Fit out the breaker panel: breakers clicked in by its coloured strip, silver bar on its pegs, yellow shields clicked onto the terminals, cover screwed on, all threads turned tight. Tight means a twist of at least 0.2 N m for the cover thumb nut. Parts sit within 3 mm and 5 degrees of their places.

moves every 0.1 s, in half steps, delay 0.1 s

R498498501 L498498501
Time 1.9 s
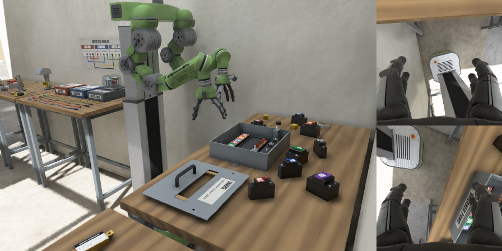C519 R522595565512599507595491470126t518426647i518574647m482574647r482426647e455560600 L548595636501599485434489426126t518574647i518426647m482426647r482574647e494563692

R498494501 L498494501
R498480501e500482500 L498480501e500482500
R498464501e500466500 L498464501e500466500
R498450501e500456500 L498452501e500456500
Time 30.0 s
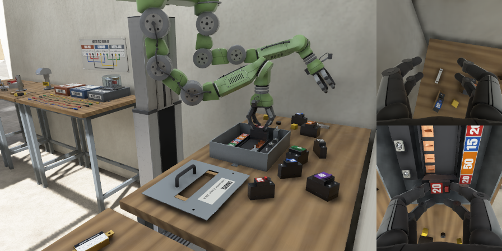C519 R578601539504600501418503557035t518475646i518527645m482516644r482484645e502561539 L670569583553580472454500411070t518543647i518457647m482457647r482543647e561529614

R495530499t500519494i500473492m500486494r500514494
R495528499t500518494i500474493m500492497r500507497
R495518499t500516495i500477495m500498500r500501500
R495508499t500514496i500479496m500500501r500499501
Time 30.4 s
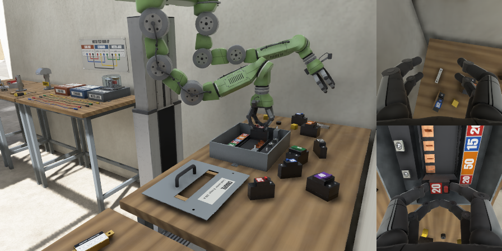C519 R578601539503600500418503557034t519476646i518526644m482506641r482494640e503561539 L670569583553580472454500411070t518543647i518457647m482457647r482543647e562529614

R495500499t500513496i500481496m500502501r500498501
R493494500t500511497i500483497m500503501r500497501
R494492501t500509498i500485497m500505502r500495502
R496490500t500508498i500487497m500506502r500494502
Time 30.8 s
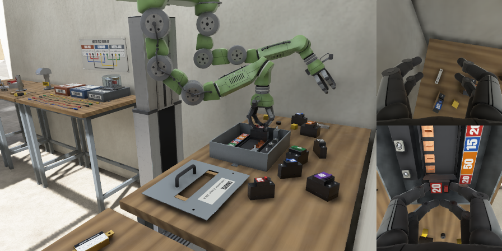C519 R578601539503600501418502557035t519475646i518526646m482508642r482492642e502561539 L671570583553580472454500411070t518543647i518457647m482457647r482543647e562529614

Rt500508498i500490498m500507502r500493502
Rt500507498i500492498m500506502r500494502
Ri500493498m500505501r500495501
Rt500509497i500490497m500501500r500499500
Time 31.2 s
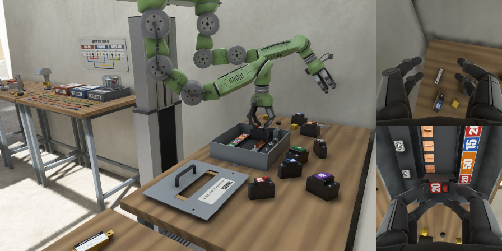C519 R578600539503600501418502557036t519474647i518526647m482515644r482485644e502561539 L670569583553580472454500411070t518543647i518457647m482457647r482543647e561529614

Rt500507499i500491498m500498500r500501500 L495498499502502499500t500503500i500497500m500497500r500503500
R496496500t500502500i500497500m500499500 L485504490507510500500t500507500i500492500m500492500r500508500
R496498500t500499500i500501500r500500501 L474508480515518502500e501514490
Rt500498500i500501500m500502500r500498500e504504500 L465508472524528502500e504524486
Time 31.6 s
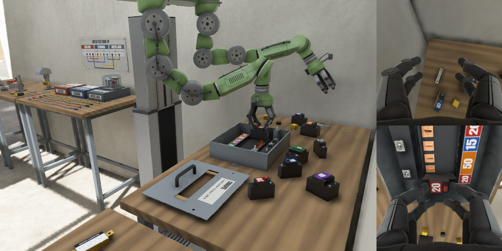C519 R578600539503600501418502557036t519474647i518526647m482516645r482484644e502561539 L669570582552581472451502413076t518546647i518454647m482454647r482546647e561529614

R497500499t500498499i500502499m500503500r500497500e504498500 L461506465529538502500e504526484
Rt500498500i500503500m500504500r500497500e503494501 L459502462533546504500e509514480
R497496499t500495500i500505500m500508501r500492501 L457502463534550506500
R497476499t500490500i500510500m500516502r500484502 L458500464534554506500
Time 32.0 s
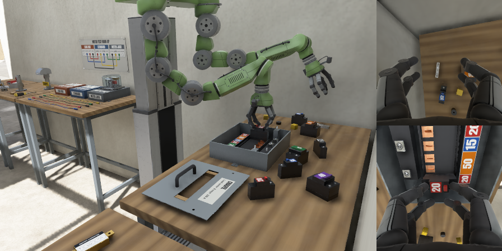C519 R578600539503600501418502557041t519471647i518528647m482518645r482482645e502561539 L661572575544587477429517432084t518550647i518450647m482450647r482550647e561534610

R496454498500504500500t500486500i500514500m500521502r500479502 L460502463533556508500
R493446488498522501500t500484500i500517500m500522501r500478501 L460504463531556509500
R489450474497544499500t500487500i500515500m500519500r500481500 L462508467527556510500
R488460460496558498500i500509499 L463516469525556511500
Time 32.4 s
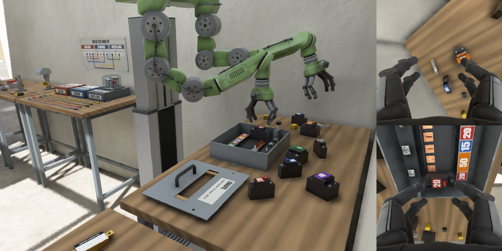C519 R577592538503600500422502562069t519457647i518542647m482538647r482462647e503556539 L653573568531594484407525472085t518550647i518450647m482450647r482550647e563531605

R485470451495566499500t500497499 L466522469523558512500
R485478446495568499500 L470530473522558513500
R486482448495568496500 L475538478520558514500
R488486452495568496500 L480546482515558514500
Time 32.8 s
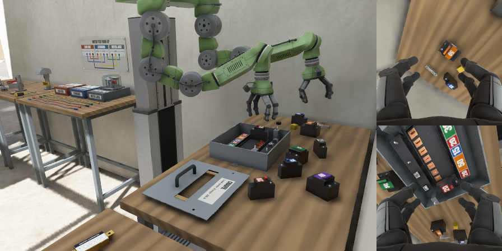C519 R575585528504600495459506591085t519450647i518551646m482550647r482450647e501551537 L645578561517598491403518519085t518550647i518450647m482450647r482550647e566530600

R488488452494568494500 L486552488513554513500
R487490454495566491500 L491552493510548513500
R485490455495566491500 L493548497509540511500
R485492455495568491500 L495542499504524507500
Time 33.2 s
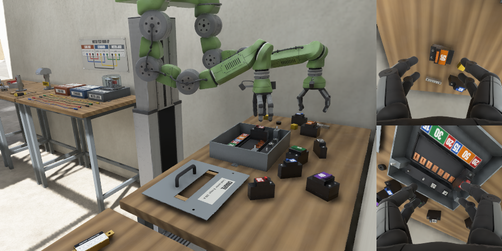C519 R573583517505599490510510599085t519450646i518551646m482550647r482450647e498548535 L642590559504600498418504557085t518550647i518450647m482450647r482550647e571531596

R486492457495568491500 L497538499502510503500
R487492459496566489500 L498522501
R489494458496566489500
R487494459495566487500 L496498500499500498500
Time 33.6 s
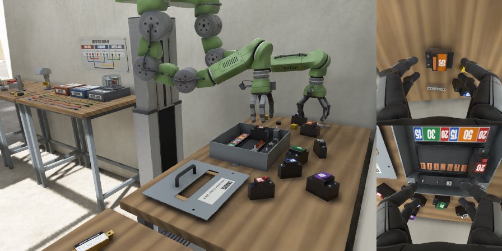C519 R570581507505599484558510581085t519450646i518551646m482550647r482450647e497546533 L642598558499600500425499567085t518550647i518450647m482450647r482550647e574533595

R487494459495566487500
R487494459495566484500e490474494 Le502502499
R487496459495566484500e488476495 Le503504498
R488496460496566481500e498498492
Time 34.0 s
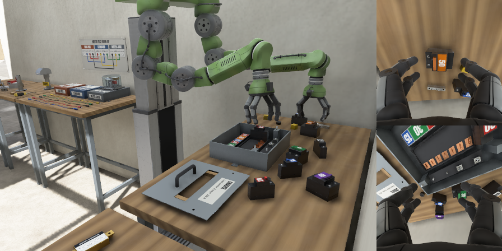C519 R568580497505597478591505541085t519450646i518551646m482550647r482450647e495543532 L642598558500600500426500567085t518550647i518450647m482450647r482550647e573534595

R488498460496566481500
R488496460496566481500
R488496460496564481500
R488496460495564480500
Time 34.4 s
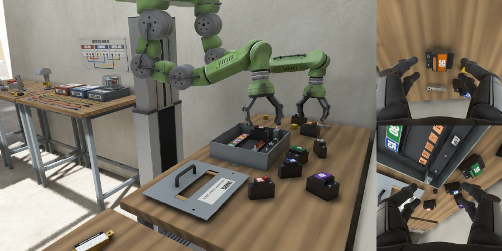C519 R566580488505596473599492492085t519450646i518551646m482550647r482450647e493543531 L642598558500600500425500567085t518550647i518450647m482450647r482550647e573535595

R488496460494564478500
R486498462496564477500
R486498462497564476500
R488498460496564474500
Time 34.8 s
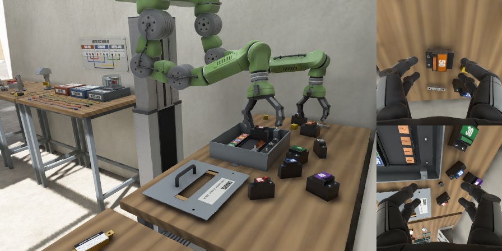C519 R564579479506594467581476447085t519450646i518551646m482550647r482450647e492542529 L642598558500600500425500567085t518550647i518450647m482450647r482550647e573535595

R490498459495564475500
R488498460496562474500
R487498459495562473500
R487500459495562473500
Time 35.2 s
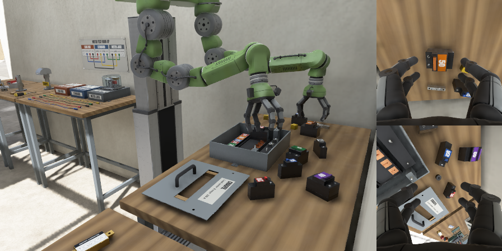C519 R562579470506592462541463417085t519450646i518551646m482550647r482450647e492542528 L642598558500600500425500567085t518550647i518450647m482450647r482550647e573535595

R487500459497562472500
R487498459496560470500
R488498456495560468500e501510490
R488500456497560467500 Le503494498
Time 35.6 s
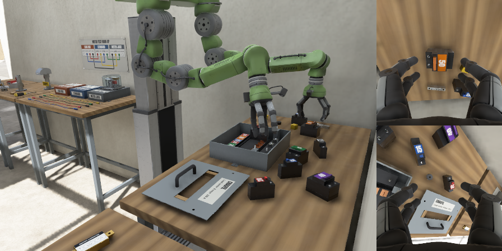C519 R560579460507590457490457410085t519450646i518551646m482550647r482450647e491542526 L642598558500600500425500567085t518550647i518450647m482450647r482550647e573535595

R487500454497560467500
R486500453497560467500
R486504453497558467500
R487500450496558465500
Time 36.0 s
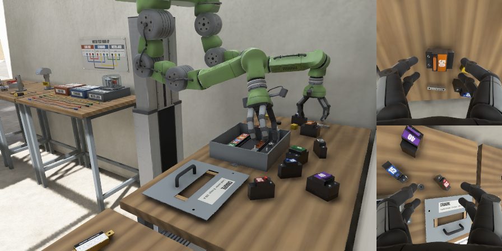C519 R557579450507587452442464427085t519450646i518551646m482550647r482450647e491543524 L642598558500600500425500567085t518550647i518450647m482450647r482550647e573534595

R486502448497558464500
R485506446497556464500
R485508446496552465500
R488514456496544470500
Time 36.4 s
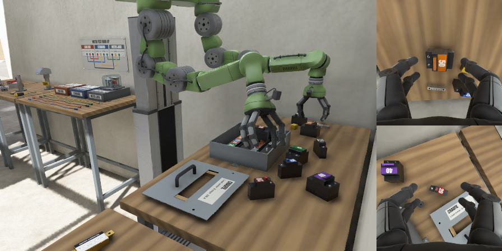C519 R555580438507584447409484461085t519450646i518551646m482550647r482450647e492543520 L642598558500600500425500567085t518550647i518450647m482450647r482550647e573534595

R490520467497534476500
R492526482497518488500
R496532498500506496500
R499520503
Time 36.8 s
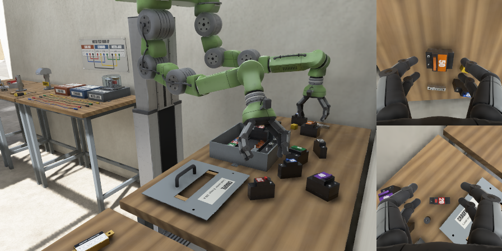C519 R553585430508582443401500486085t519450646i518551646m482550647r482450647e492545518 L642598558500600500425500567085t518550647i518450647m482450647r482550647e573534595

R498506501
hold
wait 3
R499498503 L499498503
R500498504
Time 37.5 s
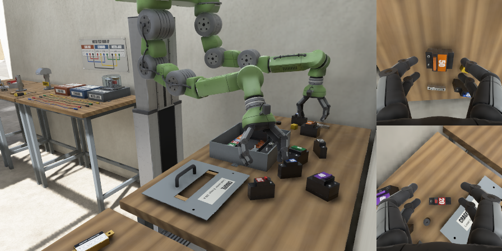C519 R553588430508582444401500486085t519450646i518551646m482550647r482450647e492546518 L642598558500600500425500567085t518550647i518450647m482450647r482550647e573534595

hold
hold
hold
L498514504t500492500i500505500m500505500r500495500
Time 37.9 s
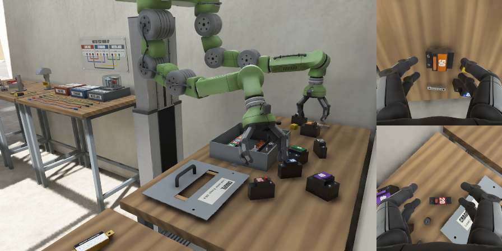C519 R553588430508582444401500486085t519450646i518551646m482550647r482450647e492546518 L642598558500600500425500567085t518550647i518450647m482450647r482550647e573534595

L496528505t500487500i500511500m500511500r500489500
L496532505t500488500i500511500m500511500r500489500
L497530502i500512500m500512500r500488500
L498524501t500493500i500512500m500512500r500488500
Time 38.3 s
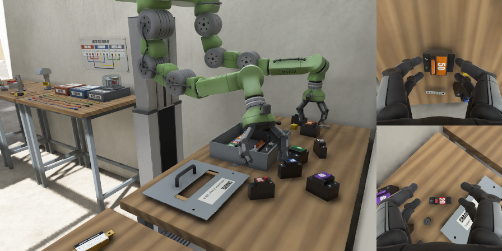C519 R553588430508582444401500486085t519450646i518551646m482550647r482450647e492546518 L642603559500600500425500567063t518538647i518459647m482459647r482541647e573536595

L498514501t500489500i500512500m500512500r500488500
L498506501t500488500i500512500m500512500r500488500
Lt500498499i500505499m500505499r500496499
Lt500491498i500516496m500516496r500484496
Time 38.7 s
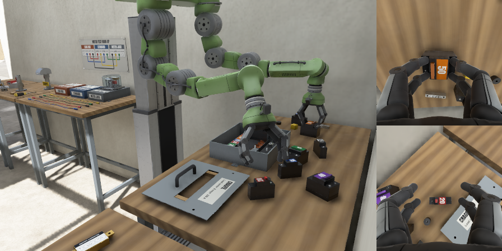C519 R553588430508582444401500486085t519450646i518551646m482550647r482450647e492546518 L642606559500600500425500567038t518527647i518472647m482472647r482527647e573537595

Lt500483494i500526490m500526490r500474490
Lt500477492i500533486m500533486r500467486
hold
Li500531487
L498494501
L498490501
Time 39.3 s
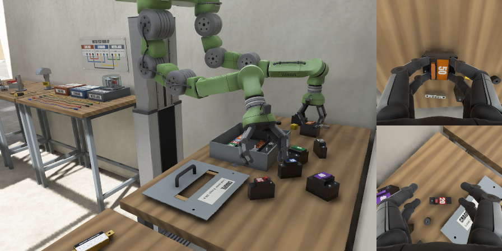C519 R553588430508582444401500486085t519450646i518551646m482550647r482450647e492546518 L642607559500600500425500567034t518525646i518476646m482475646r482525646e573538595

L498482501
L497474502
L498466501500498500500
L498458501
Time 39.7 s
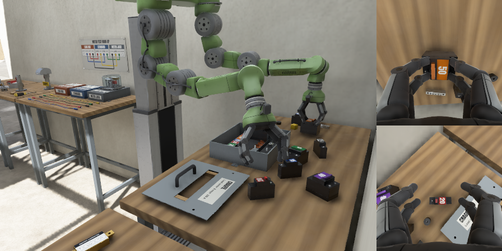C519 R553588430508582444401500486085t519450646i518551646m482550647r482450647e492546518 L642603559500600500425500566034t518525646i518476646m482475646r482525646e573536595

L498458501500500500500
L497474502
hold
L498496501
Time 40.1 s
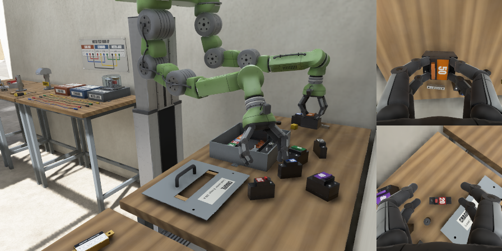C519 R553588430508582444401500486085t519450646i518551646m482550647r482450647e492546518 L642596559500600500425500566034t518525646i518476646m482475646r482525646e573533595

hold
L496492500500502500500
L492474498500514500500
R497498502 L484456496500530500500
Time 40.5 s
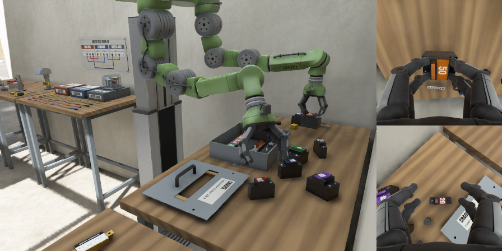C519 R553588430508582444401500486085t519450646i518551646m482550647r482450647e492546518 L642596559500600500426500568034t518525646i518476646m482475646r482525646e573533595

L468448489500546500500
L454450481500556500500
L445458477500564500500
L441468475500566500500
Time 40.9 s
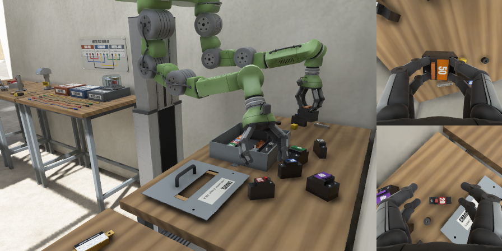C519 R553588430508582444401500486085t519450646i518551646m482550647r482450647e492546518 L634585555500600500455500589034t518525646i518476646m482475646r482525646e569531595

L439476476500568500500
L442482476501568502500
Re503498498 L445484477503568501500e474514495
L445486477500568500500
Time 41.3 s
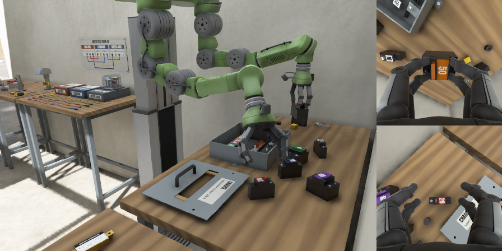C519 R553588430508582444401500486085t519450646i518551646m482550647r482450647e492546518 L622581550501600500505500600034t518525646i518476646m482475646r482525646e561532595

L445488477500568500500
L446488479501566502500
L446490479501566502500
L446492479501568502500
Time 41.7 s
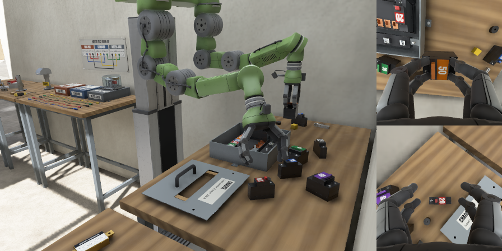C519 R553588430508582444401500486085t519450646i518551646m482550647r482450647e492546518 L610578545501600500553499585034t518525646i518476646m482475646r482525646e554535595

L446494479500568500500
L446494479500566500500
L446494479501566502500
L446494479501566502500
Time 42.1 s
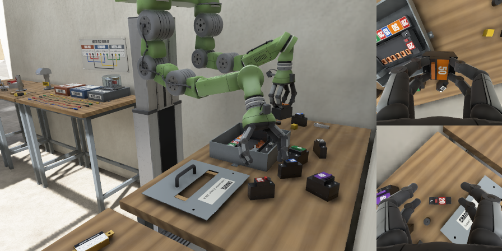C519 R553588430508582444401500486085t519450646i518551646m482550647r482450647e492546518 L598577540501600500588499547034t518525646i518476646m482475646r482525646e549537595

L443498478500566500500
L442498476498566501500
L440500477498568501500
L439500476500568500500
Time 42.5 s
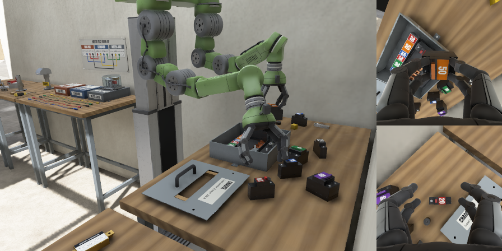C519 R553588430508582444401500486085t519450646i518551646m482550647r482450647e492546518 L586577534501600499600499498034t518525646i518476646m482475646r482525646e544539595

Re502508499 L433504473501566502500e478500494
Re503506498 L430512472501562502500e479504496
Re502498499 L447528481500548500500e483514499
L468546489500532500500
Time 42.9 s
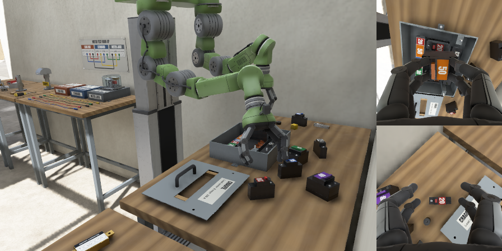C519 R553588430508582444401500486085t519450646i518551646m482550647r482450647e492546518 L572580528501600500587499451034t518525646i518476646m482475646r482525646e539541594

L485560495498514501500
L496562500
L499552503
L500538504500500500500
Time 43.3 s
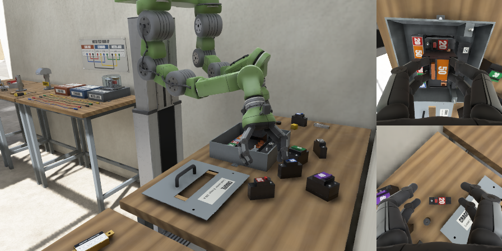C519 R553588430508582444401500486085t519450646i518551646m482550647r482450647e492546518 L569593527500600500582500443034t518525646i518476646m482475646r482525646e537548595

L499518503
hold
hold
hold
L502500508t500469485i500542477m500543477r500457476
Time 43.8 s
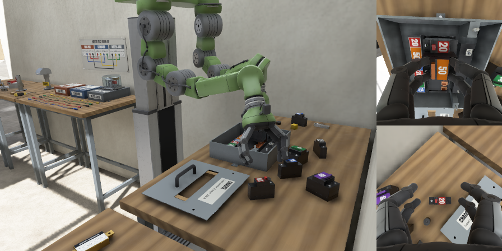C519 R553588430508582444401500486085t519450646i518551646m482550647r482450647e492546518 L569597527500600500582500443034t518525646i518476646m482475646r482525646e537551595

L505504513502500499500t500467483i500545474m500545474r500454473
L503504510m500546474
L502502503t500467484i500546473m500547473r500454473
L499508503t500466483i500548472m500548472r500453472
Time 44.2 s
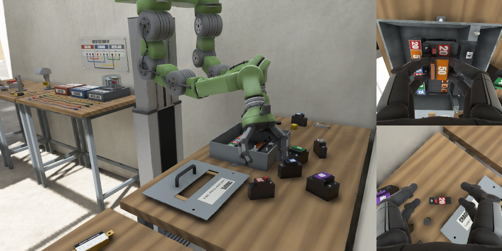C519 R553588430508582444401500486085t519450646i518551646m482550647r482450647e492546518 L570598528501600501582500443033t518524645i518475646m482475646r482524645e537551596

L499514503i500548471m500548471
L499510503499500498500
hold
hold
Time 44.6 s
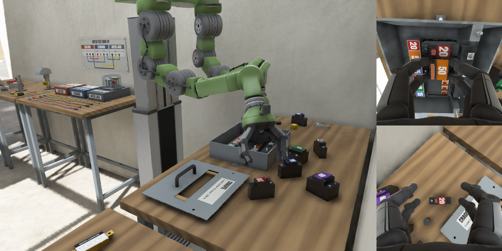C519 R553588430508582444401500486085t519450646i518551646m482550647r482450647e492546518 L570600528501600500582499443033t518524645i518476646m482475646r482524645e537553596

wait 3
L500498504
hold
hold
L500504504
L500512504
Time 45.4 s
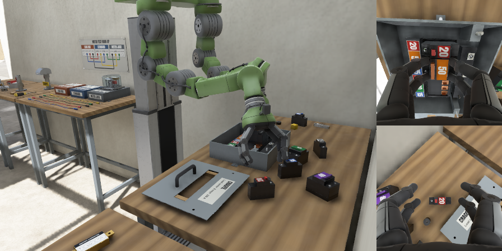C519 R553588430508582444401500486085t519450646i518551646m482550647r482450647e492546518 L570600528501600500582499443033t518524645i518476646m482475646r482524645e537553597

L500516504
L500522504
L500530504
L500534504
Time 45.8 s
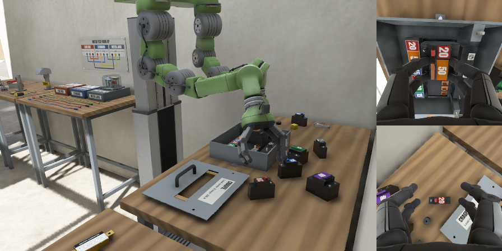C519 R552587430508582443401500486085t519450646i518551646m482550647r482450647e492546518 L570601528501600499582499443033t518524645i518475645m482475645r482524645e537553596

L501534506r500452471
L501532506t500465482i500549471m500549471r500451470
L501522506
L500512507
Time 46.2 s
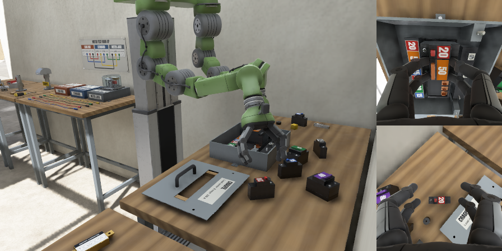C519 R552587431508582443401500486085t519450646i518551646m482550647r482450647e492546518 L570601528501600500582499443033t518525645i518476645m482476645r482525645e537553596

L500504507
L500498507
L499494505
L499492505
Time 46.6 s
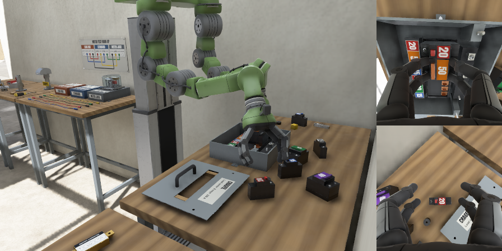C519 R553588430508582444401500486085t519450646i518551646m482550647r482450647e492546518 L570601528501600500582500443033t518525645i518476645m482476645r482524645e537553596

hold
hold
L500494504t500481493i500528489m500528489r500472489
L500496504t500499500i500501500m500501500r500499500
Lt500501500i500499500m500499500r500501500
